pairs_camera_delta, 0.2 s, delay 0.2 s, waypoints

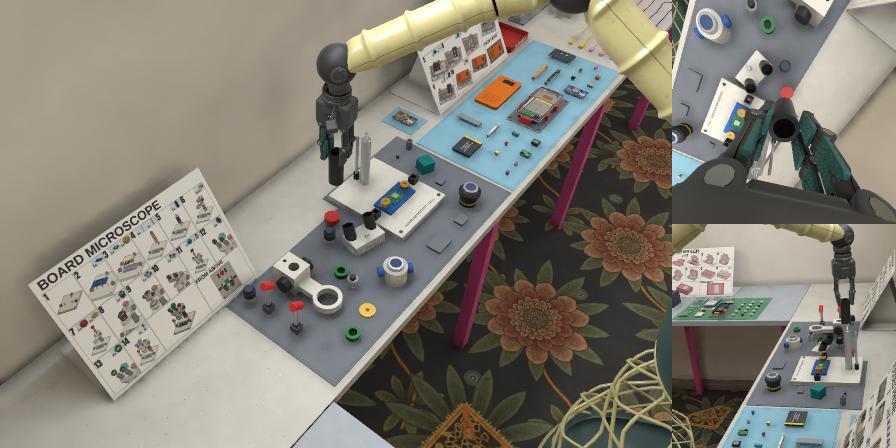R 1 -169 1490, -1 69 73, -90 -32 29, 34. Camera 1204, 0 -68 -73

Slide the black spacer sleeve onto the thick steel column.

position x=+45 y=-94 z=+11 rotation rx=+0.5 ry=-23.8 rz=-25.2 grip=-6
